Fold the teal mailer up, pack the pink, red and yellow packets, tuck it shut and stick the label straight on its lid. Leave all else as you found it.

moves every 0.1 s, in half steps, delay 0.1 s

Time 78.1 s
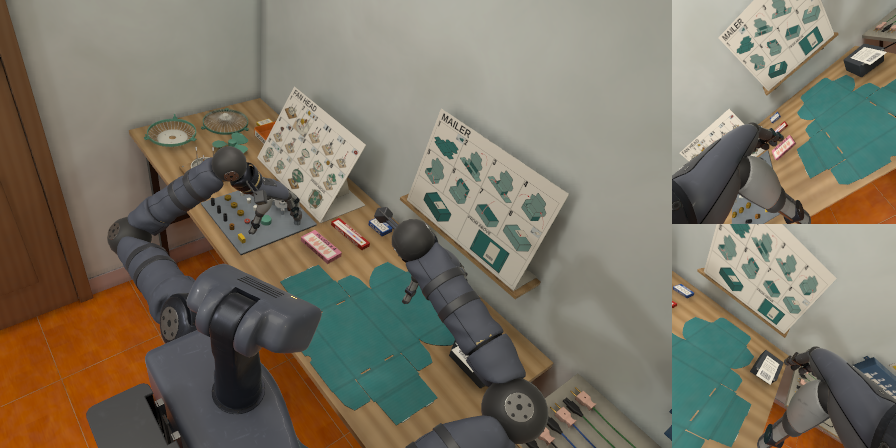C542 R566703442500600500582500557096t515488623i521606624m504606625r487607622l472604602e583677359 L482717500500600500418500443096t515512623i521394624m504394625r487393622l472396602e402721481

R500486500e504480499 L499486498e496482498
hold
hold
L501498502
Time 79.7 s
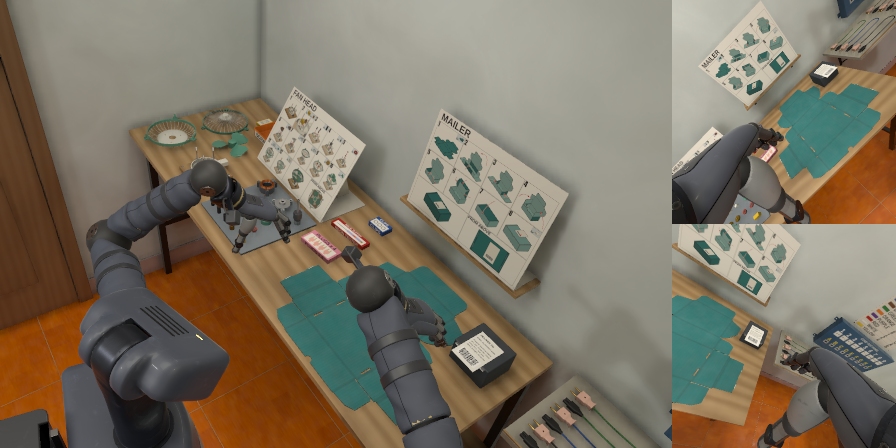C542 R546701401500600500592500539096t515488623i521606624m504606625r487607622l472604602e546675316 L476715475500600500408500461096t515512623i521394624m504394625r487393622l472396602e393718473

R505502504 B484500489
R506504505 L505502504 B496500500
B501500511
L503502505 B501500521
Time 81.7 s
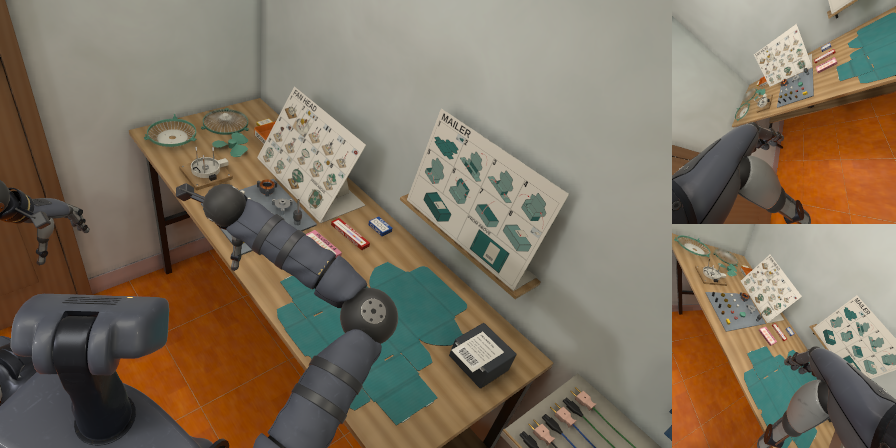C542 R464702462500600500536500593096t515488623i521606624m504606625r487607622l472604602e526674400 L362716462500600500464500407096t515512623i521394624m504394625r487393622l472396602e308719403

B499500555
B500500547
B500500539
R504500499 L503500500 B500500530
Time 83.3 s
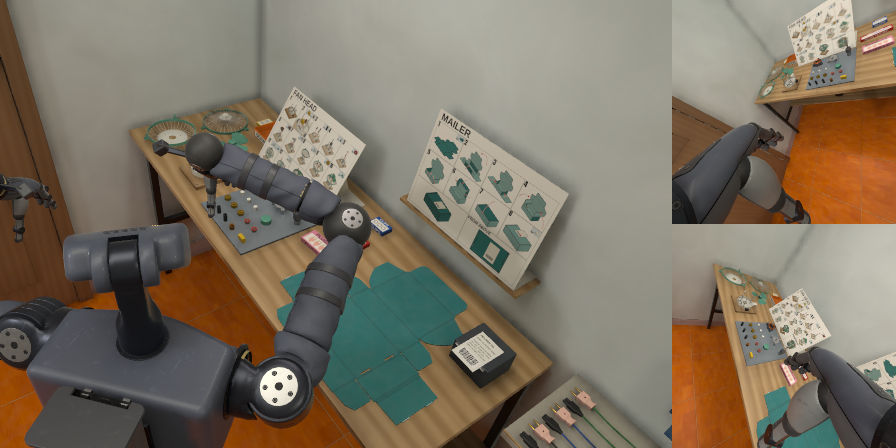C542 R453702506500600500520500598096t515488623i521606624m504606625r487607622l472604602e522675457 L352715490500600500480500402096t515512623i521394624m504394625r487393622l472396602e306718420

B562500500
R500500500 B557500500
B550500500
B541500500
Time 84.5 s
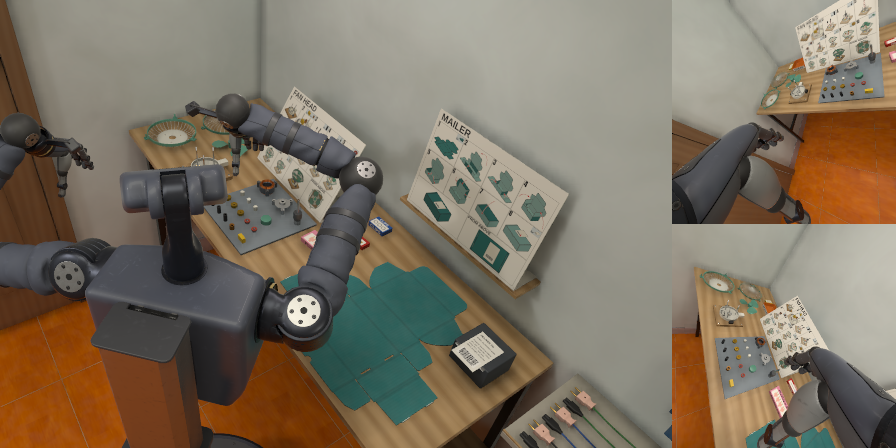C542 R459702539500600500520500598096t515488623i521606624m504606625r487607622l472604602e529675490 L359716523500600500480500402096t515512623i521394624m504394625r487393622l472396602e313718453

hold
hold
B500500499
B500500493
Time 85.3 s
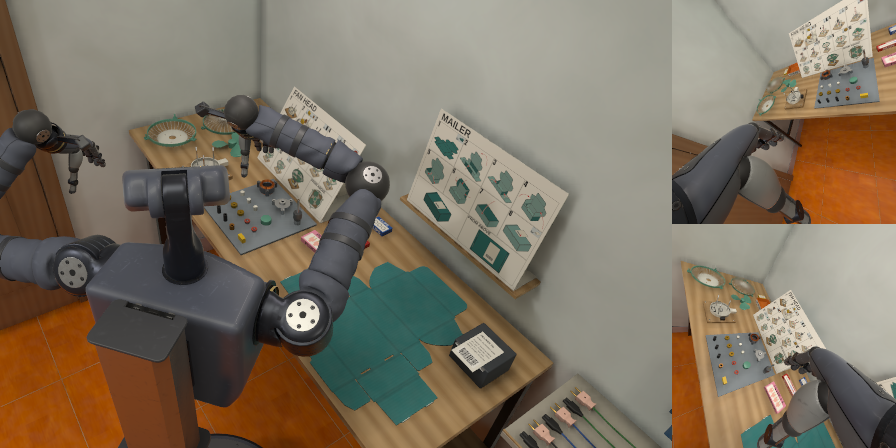C542 R470702537500600500528500596096t515488623i521606624m504606625r487607622l472604602e535675482 L368716529500600500472500404096t515512623i521394624m504394625r487393622l472396602e317718464

L504500502 B498500440
B498500433
B497500428
B497500424
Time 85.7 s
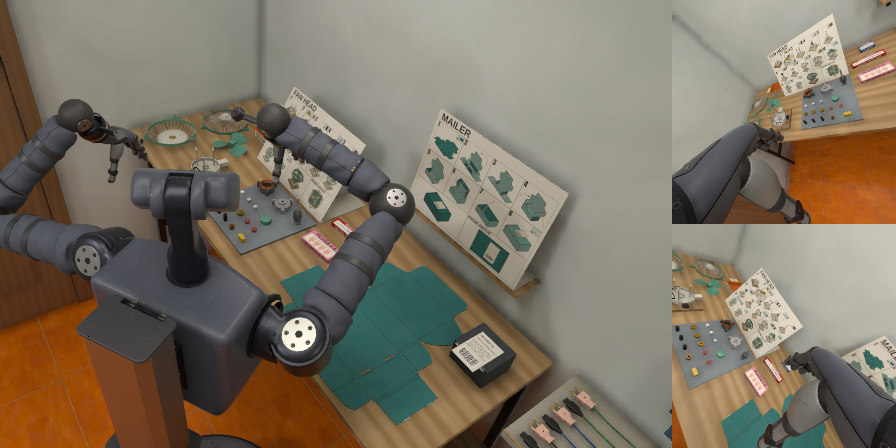C542 R494702529500600500547500588096t515488623i521606624m504606625r487607622l472604602e547675462 L393716542500600500453500412096t515512623i521394624m504394625r487393622l472396602e329718487

B497500422
L502498499 B497500422
R502500499 B498500425
B498500429
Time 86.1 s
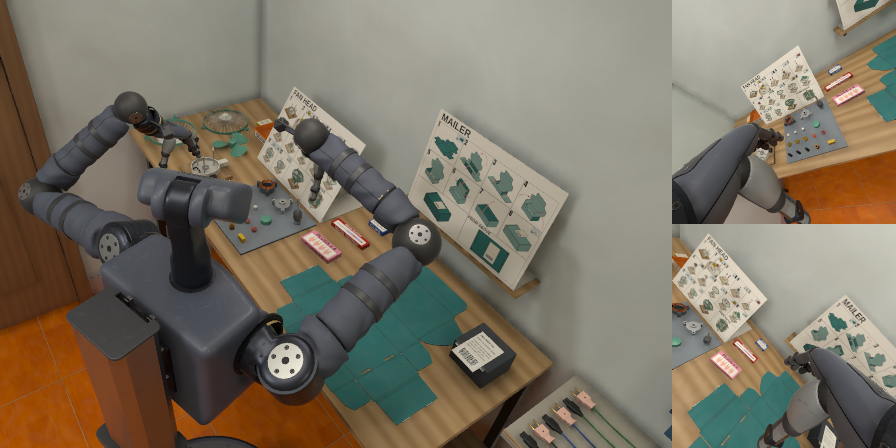C542 R519702513500600500566500575096t515488623i521606624m504606625r487607622l472604602e556675436 L424715549500600500434500425096t515512623i521394624m504394625r487393622l472396602e349718511

B498500436
L499500498 B498500443
R497498500 B498500453
L497500500 B498500463
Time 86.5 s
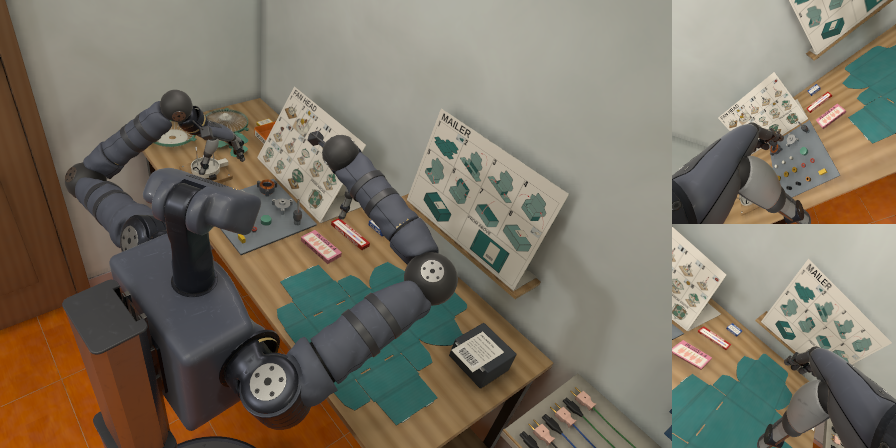C542 R537702496500600500579500561096t515488623i521606624m504606625r487607622l472604602e558675415 L450715549500600500421500439096t515512623i521394624m504394625r487393622l472396602e368718526

B499500474
R497500502 L496500501 B500500486
R498500504
hold
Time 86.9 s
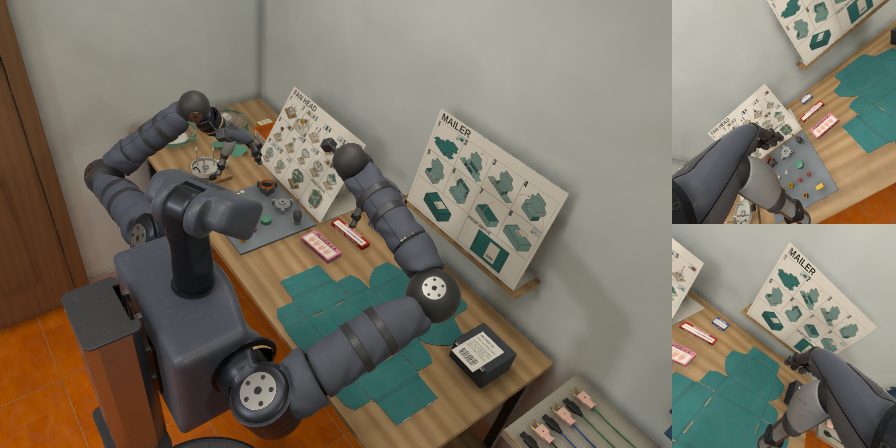C542 R540702493500600500581500558096t515488623i521606624m504606625r487607622l472604602e558675410 L455715549500600500419500442096t515512623i521394624m504394625r487393622l472396602e374718529

hold
hold
hold
L500500500
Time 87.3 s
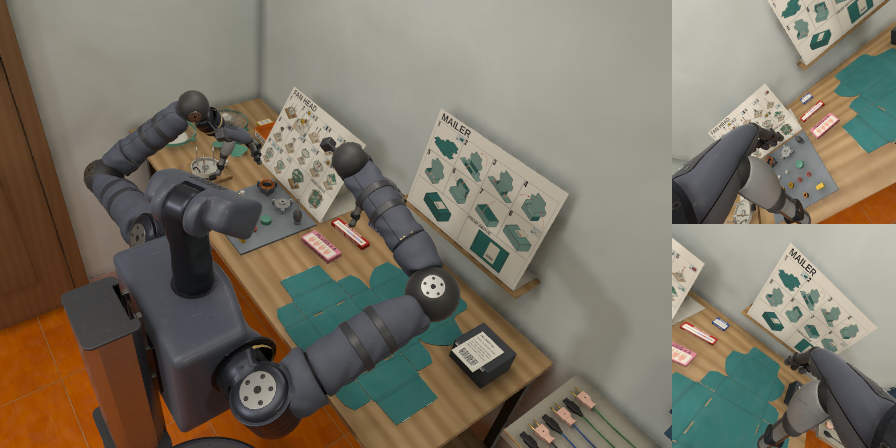C542 R539702493500600500581500558096t515488623i521606624m504606625r487607622l472604602e558675410 L454715549500600500419500441096t515512623i521394624m504394625r487393622l472396602e373718529

hold
hold
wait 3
L501502502
L501508504500498500500
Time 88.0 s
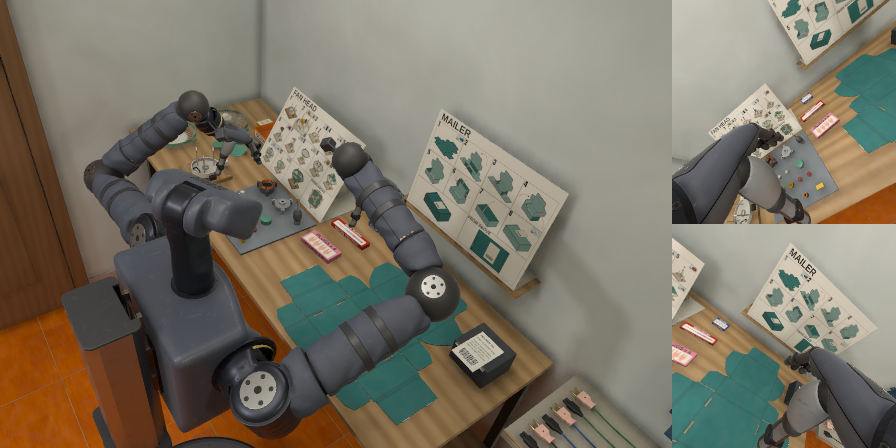C542 R539702493500600500581500559096t515488623i521606624m504606625r487607622l472604602e558675410 L454716549500600500419500441096t515512623i521394624m504394625r487393622l472396602e373718529

L502512506501494502500
L504518509501492502500
L506522513500492503500e504510502
L505528514500492503500
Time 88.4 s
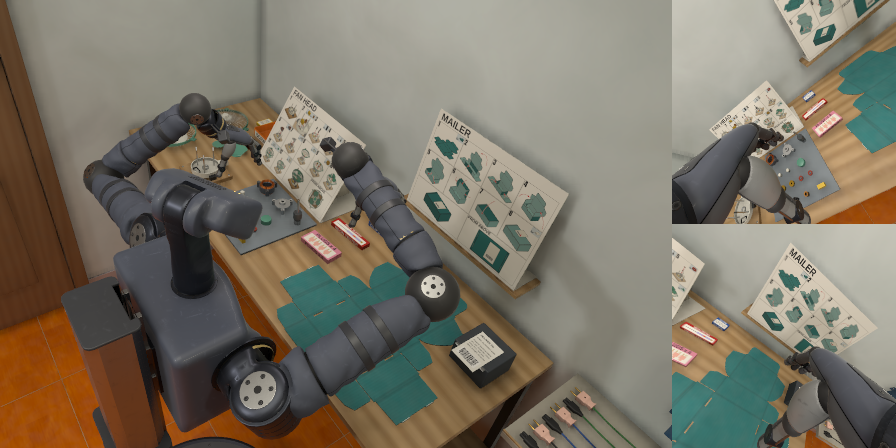C542 R539702493500600500581500559096t515488623i521606624m504606625r487607622l472604602e558675410 L455720552499600500422499437096t515512623i521394624m504394625r487393622l472396602e373720529

L506532515501490502500
L507538517502488503500e504514499
L508542519502486503500e504518499
L511546519502486503500e504518499
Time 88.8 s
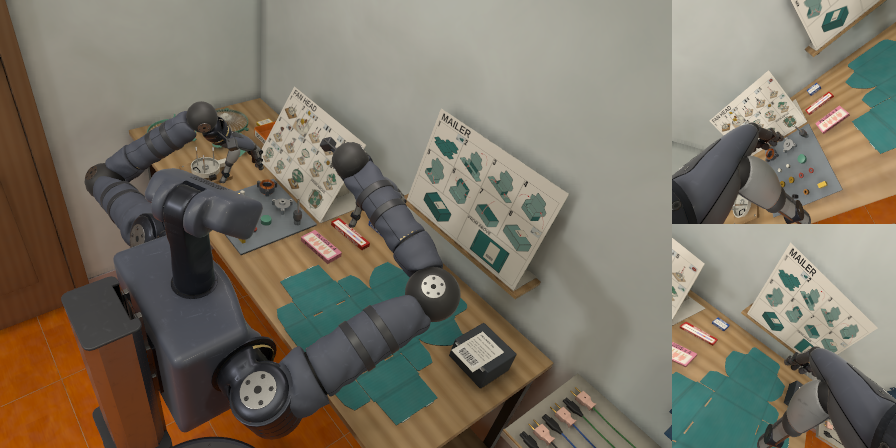C542 R539702493500600500581500558096t515488623i521606624m504606625r487607622l472604602e558675410 L456728556497600501428498431096t515512623i521394624m504394625r487393622l472396602e374723529

L511552516505486504500e503520498
L511554516505486504500e506522498
L513558515505488504500e506524498
L516560513507488503500e508526497
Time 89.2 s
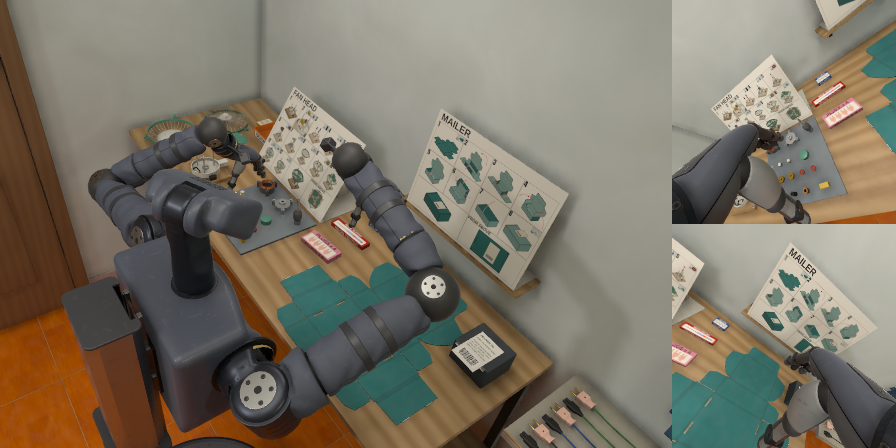C542 R539702493500600500581500558096t515488623i521606624m504606625r487607622l472604602e558675410 L459740559493600503435498424096t515512623i521394624m504394625r487393622l472396602e375727528

L519562509508490501500e507528495
L522564504508492501500e510528498
L523566498508492501500e513530498
L528564495512494499500e515530497
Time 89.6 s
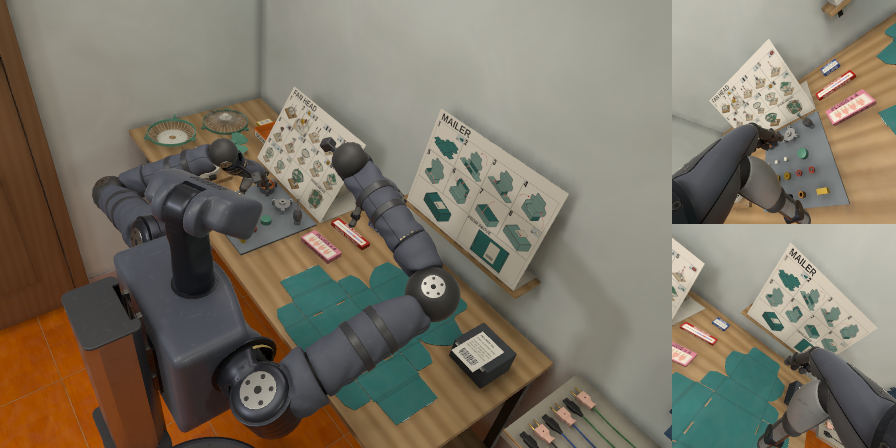C542 R539702493500600500581500558096t515488623i521606624m504606625r487607622l472604602e558675410 L463754561491599508441502419096t515512623i521394624m504394625r487393622l472396602e377733528

L532564487512496499500e515530497
L535560480513500498500e519532496
L539558475512502496500e518532497
L543556467513504494500e520530498
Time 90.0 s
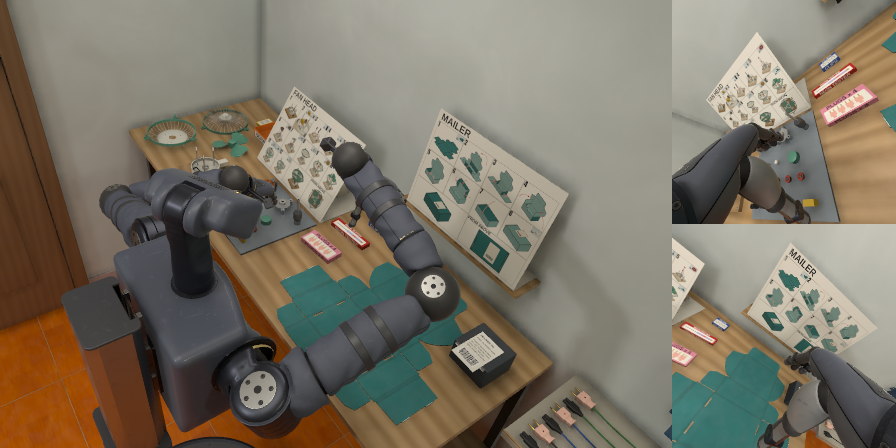C542 R539702493500600500581500559096t515488623i521606624m504606625r487607622l472604602e558675410 L471767557492598517442510419096t515512623i521394624m504394625r487393622l472396602e381739527

L547552459514508492500e520530498
L550548453513510491500e523528498
L551542447512512489500e523526498
L550536446514514488500e523524498
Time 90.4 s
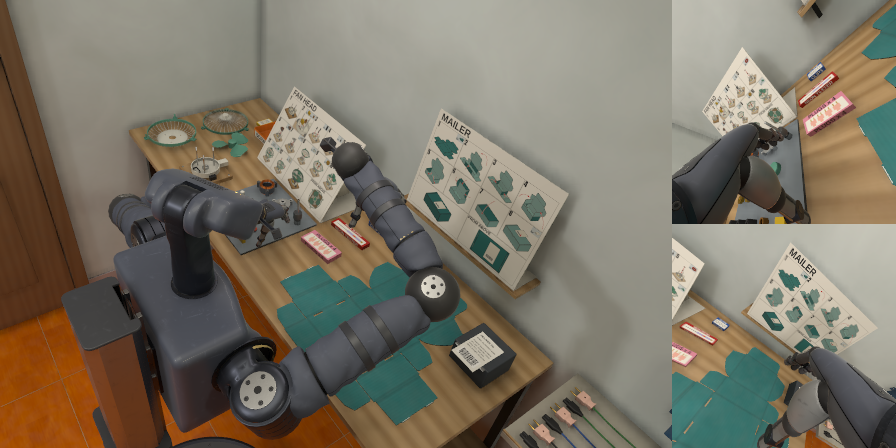C542 R539702493500600500581500558096t515488623i521606624m504606625r487607622l472604602e558674410 L481776549499596526438520424096t515512623i521394624m504394625r487393622l472396602e386746527

L547530442514514488500e524522500
L547524438512516486500e527518503
L547520435511518485500e527516503
L545516432511518485500e526516506
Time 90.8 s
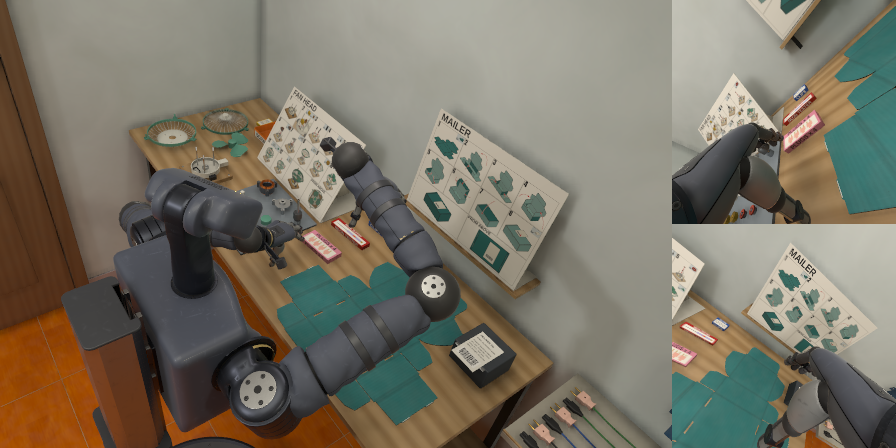C542 R539702493500600500581500558096t515488623i521606624m504606625r487607622l472604602e558675410 L492783537511593535433533434096t515512623i521394624m504394625r487393622l472396602e392751527

L542510427510520483500e528514505
L536506423510522483500e525512504
L532504421507524483500e525508504
L529500419506524481500e525508504
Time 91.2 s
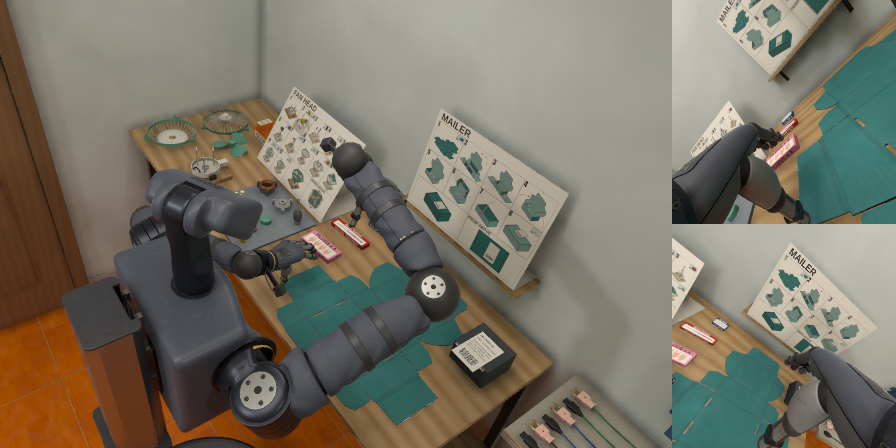C542 R539702493500600500581500558096t515488623i521606624m504606625r487607622l472604602e558675410 L501784521529587540429547448096t515512623i521394624m504394625r487393622l472396602e399753528

L525496417506524481500e527508503
L520494417505524482500e526506506
L514494419503524483500e525504507
L509492423501524484500e523502506
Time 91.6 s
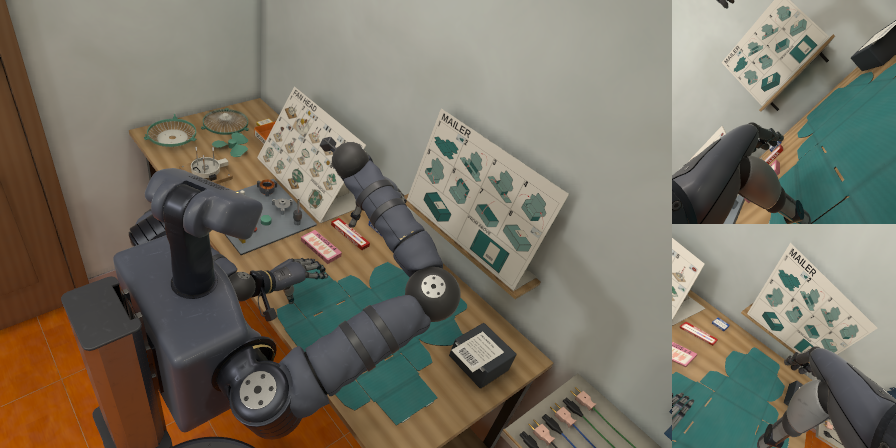C542 R539702493500600500581500559096t515488623i521606624m504606625r487607622l472604602e558675410 L507783500549579536428560465096t515512623i521394624m504394625r487393622l472396602e405755529

L504490426501524484500e521500505
L499490430501524484500e519500506
L496490432500522486500e519502506
L494490439498522487500e518498505
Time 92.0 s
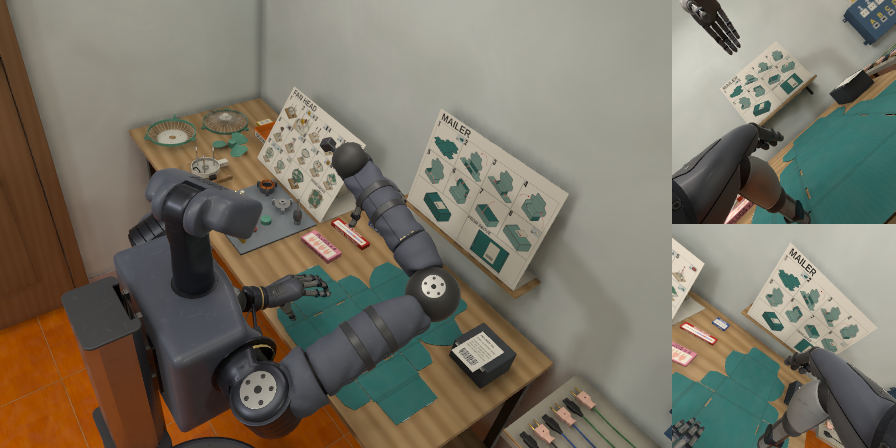C542 R539702493500600500581500558096t515488623i521606624m504606625r487607622l472604602e558675410 L508781486562573528430568477096t515512623i521394624m504394625r487393622l472396602e409756530

L493490444498520490500e516498506
L490492451499518491500e515498504
L489492456499516491500e514498502
L491492462500514493500e512498504
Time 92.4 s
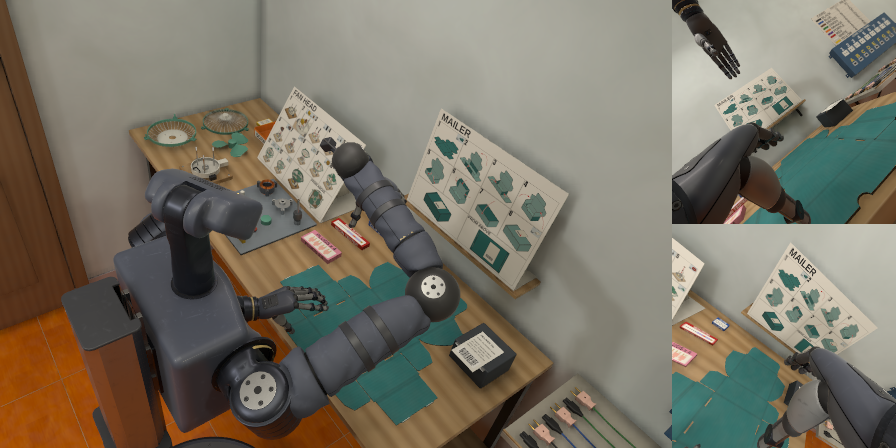C542 R539702493500600500581500559096t515488623i521606624m504606625r487607622l472604602e558675410 L506778474571568518434573486096t515512623i521394624m504394625r487393622l472396602e412755531

L491494467498512494500e511500502
L492494474499510496500e507498503
L493496483499508496500e504496502
L496498488
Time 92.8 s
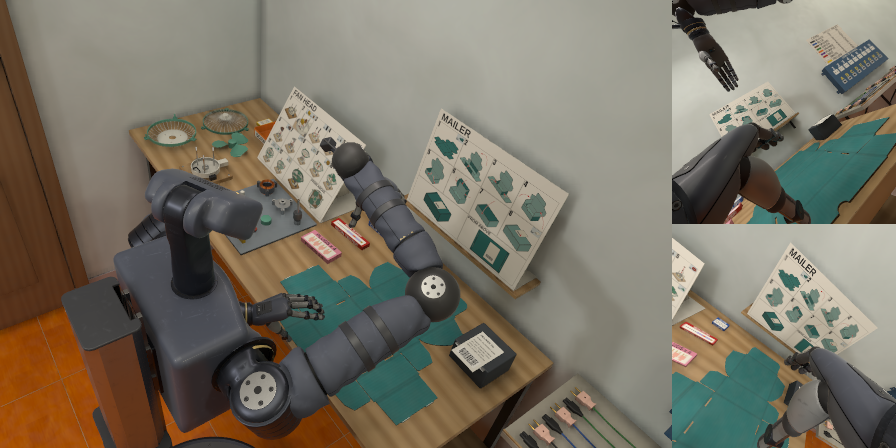C542 R539702493500600500581500559096t515488623i521606624m504606625r487607622l472604602e558675410 L504777467575565511436576491096t515512623i521394624m504394625r487393622l472396602e414755531

L498500494
hold
hold
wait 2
R496504501500498503500
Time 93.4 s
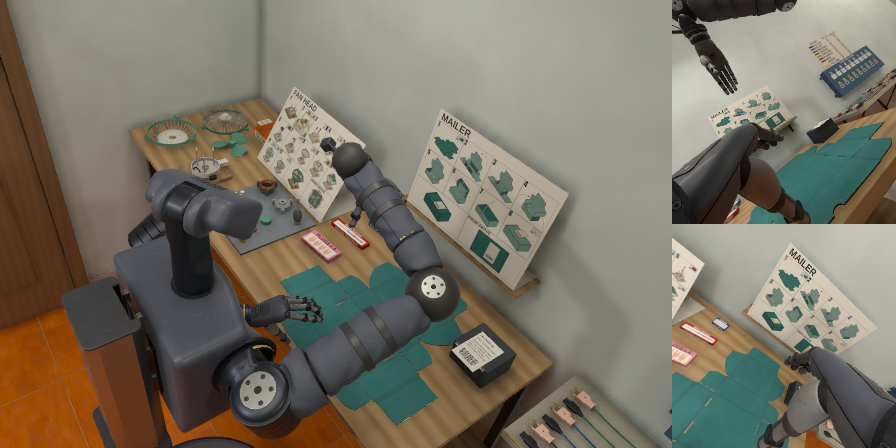C542 R539702493500600500581500559096t515488623i521606624m504606625r487607622l472604602e558675410 L504777466576564510436577491096t515512623i521394624m504394625r487393622l472396602e414756531

R492508503500496507500
R488512504500496510500e502502499
R483516504498494514500e502500496
R476520504498492518500e503504498
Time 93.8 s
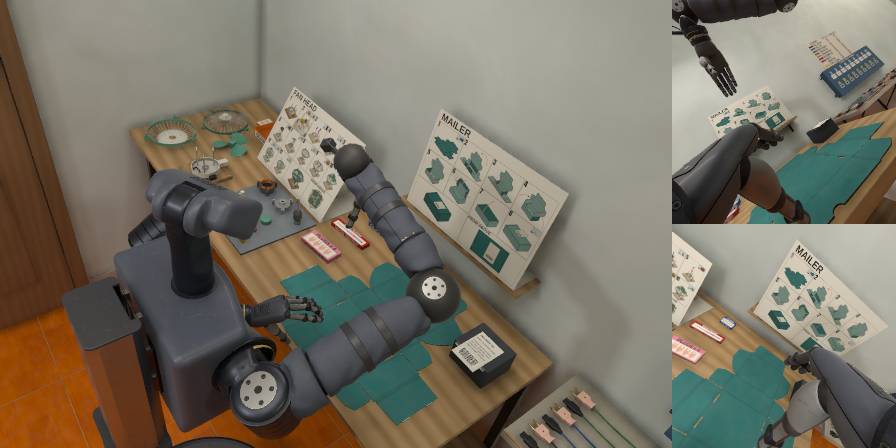C542 R536704494493600499579506561096t515488623i521606624m504606625r487607622l472604602e558675410 L504777466576564510436577491096t515512623i521394624m504394625r487393622l472396602e414756531

R473524507499490523500e507510495
R469524507500490527500e507510495
R463522506500490532500e508512494
R456522507501488536500e508514494
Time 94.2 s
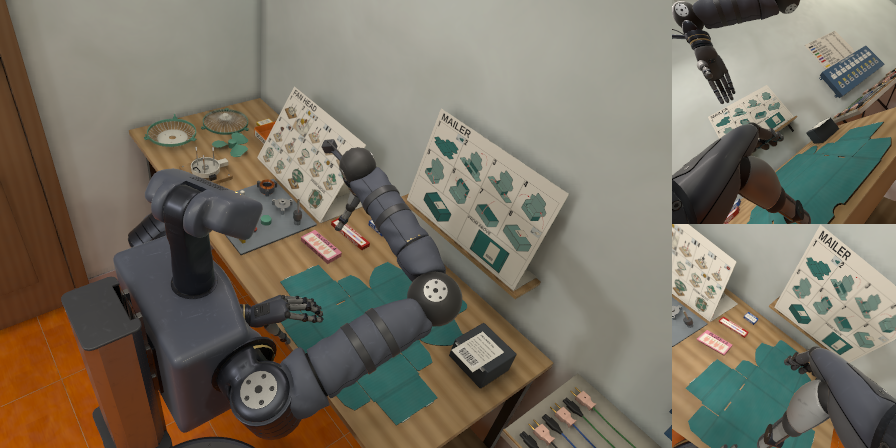C542 R527710495470595497569524568096t515488623i521606624m504606625r487607622l472604602e559677409 L504777466576564510436577491096t515512623i521394624m504394625r487393622l472396602e414756531

R451520507503490542500e510516493
R450514508503492547500e511518492
R448508510504492548500e510516493
R446500511505494553500e510520493
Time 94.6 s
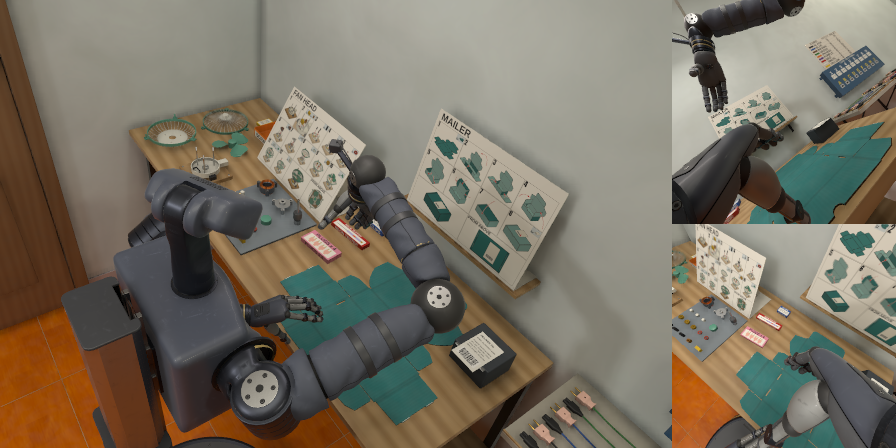C542 R516712497443582496555541572096t515488623i521606624m504606625r487607622l472604602e561681408 L504777466576564510436577491096t515512623i521394624m504394625r487393622l472396602e414756531

R445490512506498557500e511524492
R449480514505504563500e511524492
R455470512503508567500e513528491
R461460510498512570500e513530491
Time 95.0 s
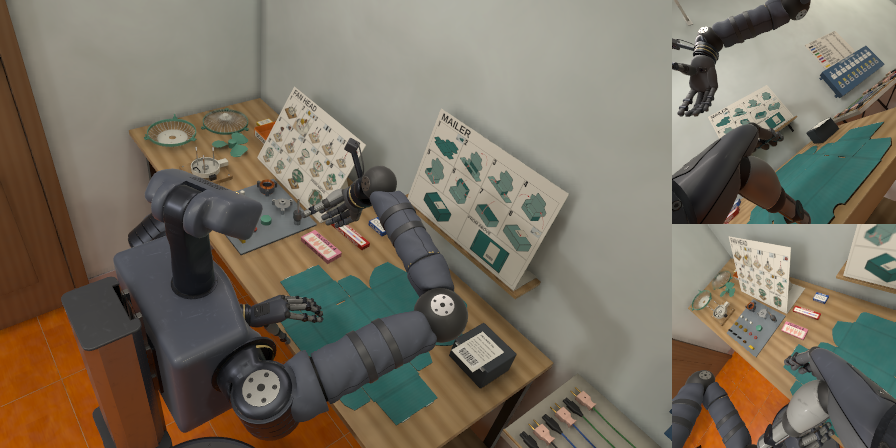C542 R504707500413549500533559574096t515488623i521606624m504606625r487607622l472604602e564686406 L504777466576564510436577491096t515512623i521394624m504394625r487393622l472396602e414756531

R467452509491516575500e511530492
R473444507485518579500e512536489
R482438503475518583500e512540489
R497434502469516588500e512544489
